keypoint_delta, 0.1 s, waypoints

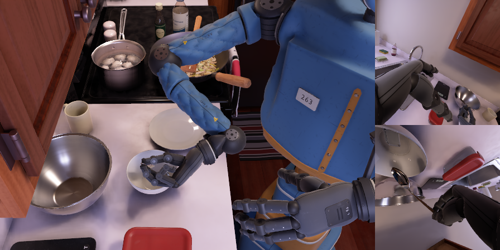R -99 709 560, -97 -24 5, -21 69 -69, 0, tips 17 40 123, 24 53 124, 6 53 124, -14 43 56. L 128 504 342, -64 49 59, 71 9 70, 96, tips 17 13 122, 29 -106 124, 6 -107 125, -18 -107 121. Camera 909, 0 71 70, 100 0 0

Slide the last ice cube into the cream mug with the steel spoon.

R506544488501499507500498507t504522490i498483491m500493496r500500500 L499500501
